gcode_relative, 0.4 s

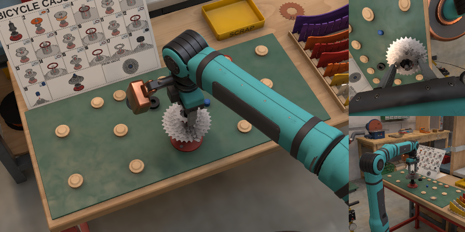R 485 243 141, 0 0 -100, -99 -14 0, 59. Camera -157 408 1143, 53 -11 -84, -24 -97 -2

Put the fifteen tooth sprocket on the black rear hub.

G91 G1 X0.3 Y-0.2 Z-4.9 A0.0 B0.0 C0.0 S49.3
